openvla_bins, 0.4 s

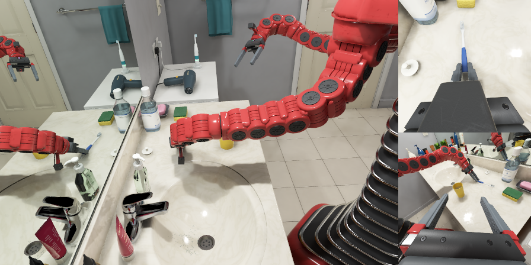R 204 -314 1251, -48 80 -35, -67 -8 74, 80. L -79 59 1189, -5 22 98, 98 -15 8, 14. Camera 1543, -8 -83 -56

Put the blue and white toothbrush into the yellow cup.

128 128 128 128 128 128 255 126 102 110 127 128 128 32
